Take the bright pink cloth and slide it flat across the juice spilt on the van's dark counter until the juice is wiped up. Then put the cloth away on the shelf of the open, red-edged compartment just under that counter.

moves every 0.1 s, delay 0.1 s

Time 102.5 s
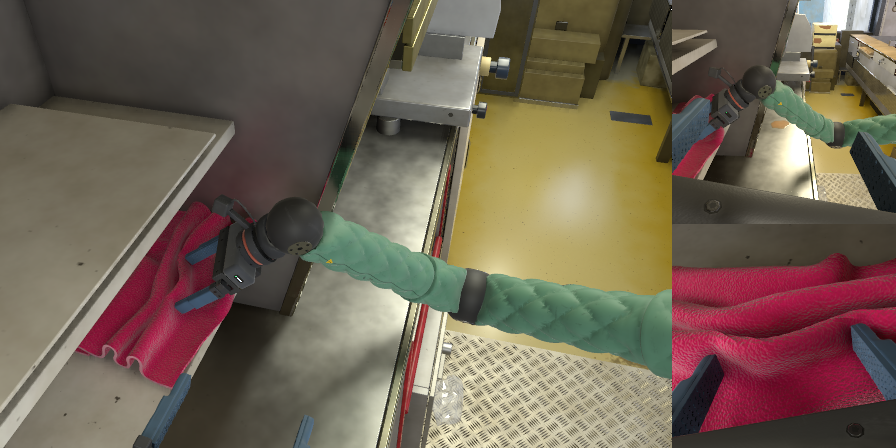C540 R436680429415553497497500600100e569733469 L476625336524507597594522475110e501706199

R501502500500500500490
R501502500500500500490
R501502500500500500490
R502502500500500500490
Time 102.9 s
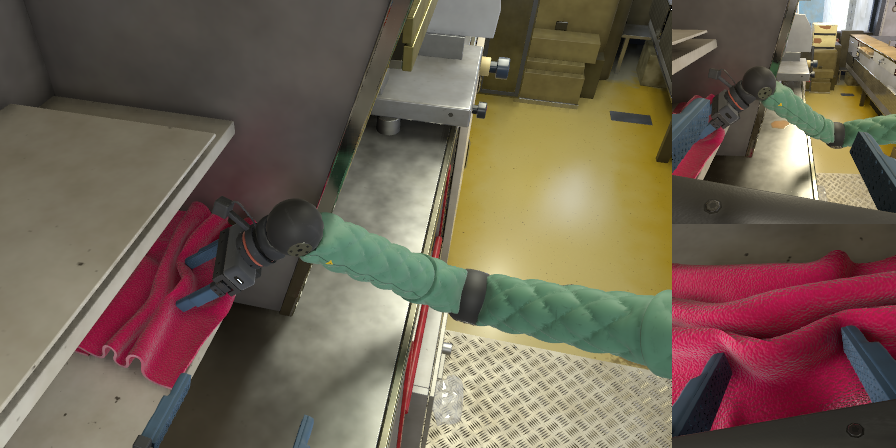C540 R436681429415553498497500600080e570733469 L476625336524507597594522475110e501706199

R501502500500500500490
R501502500500500500490
R501503500500500500490
R501502500500500500490
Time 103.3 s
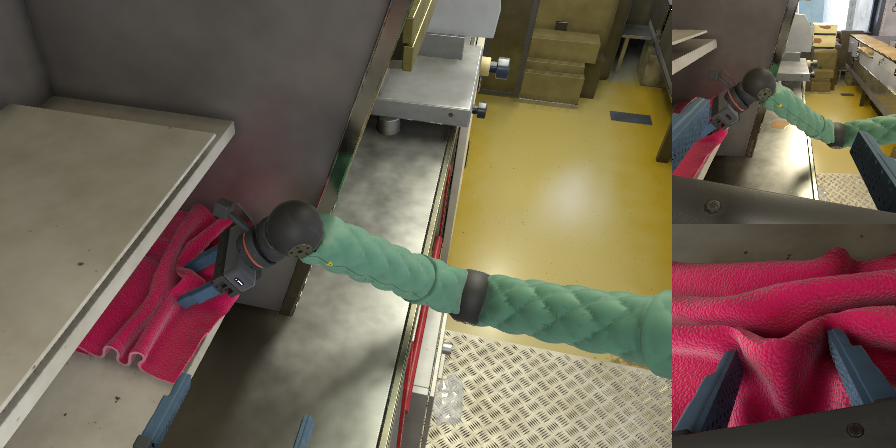C540 R436681428415553498497500600060e570734469 L476625336524507597594522475110e501706199

R501502500500500500490
R501502500500500500490
R501502500500500500490
R501502500500500500490
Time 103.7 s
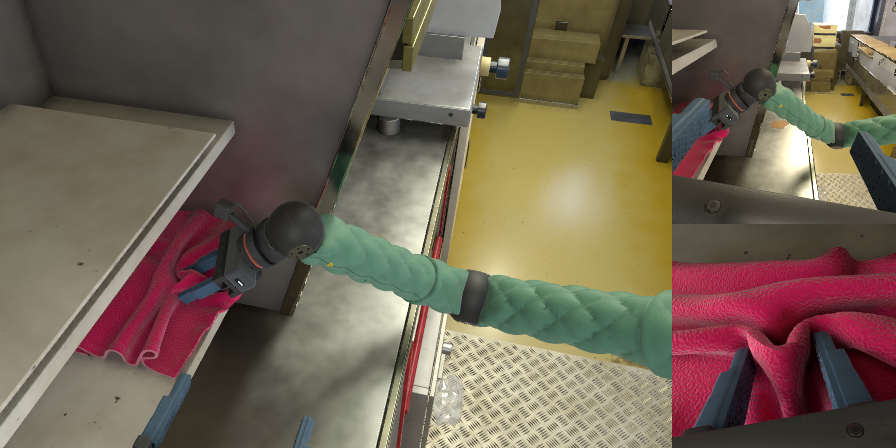C540 R436682428415553498497500600040e570734469 L476625336524507597594522475110e501706199

R501502500500500500490
R501502500500500499490
R501503500500500499490
R501502500500500500490
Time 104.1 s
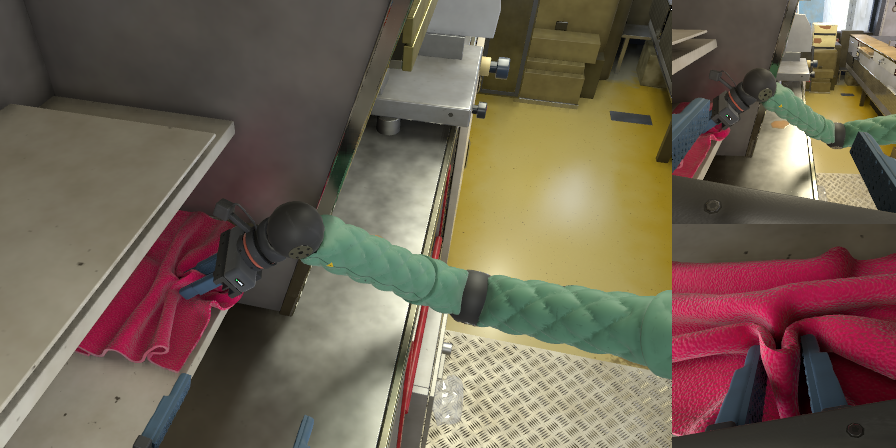C540 R436682428415553498497500600021e570734469 L476625336524507597594522475110e501706199

R501502501500500500490
R501503501500500499491
R501503500500500499493
R501502500500500500494
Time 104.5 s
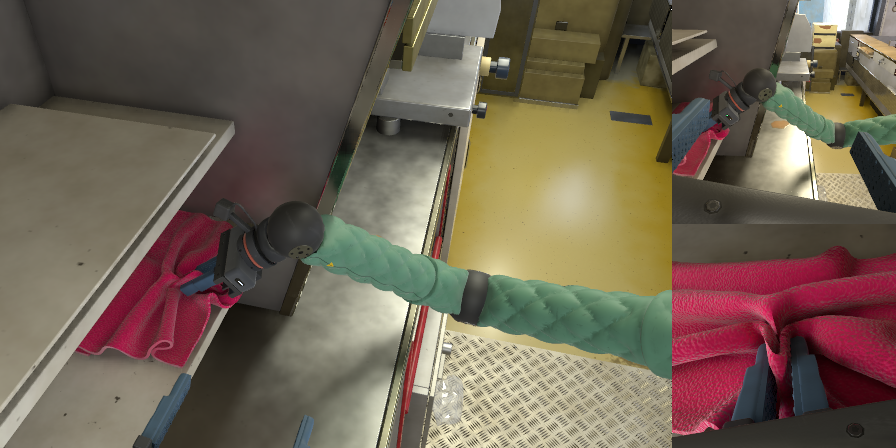C540 R436682429415553498497500600011e570734469 L476625336524507597594522475110e501706199

R501502500500500500495
R501502500500500499495
R501503500500500499495
hold
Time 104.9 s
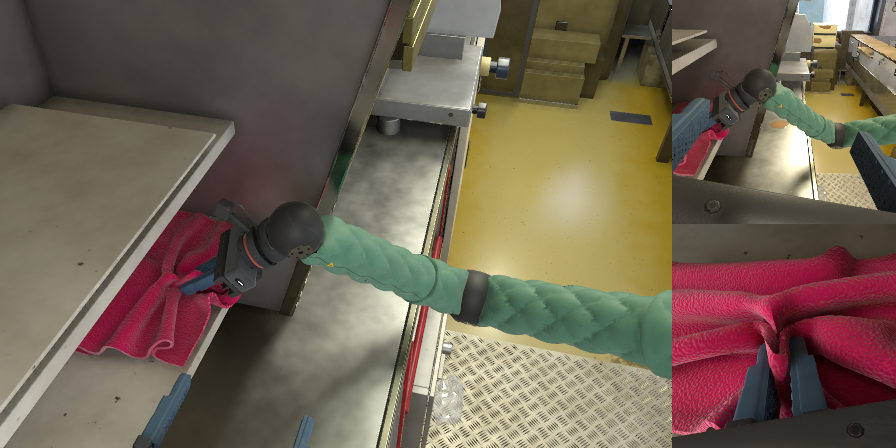C540 R436682429415553498497500600011e570734469 L476625336524507597594522475110e501706199

hold
R502501500
R510496499
R519489498500500499500
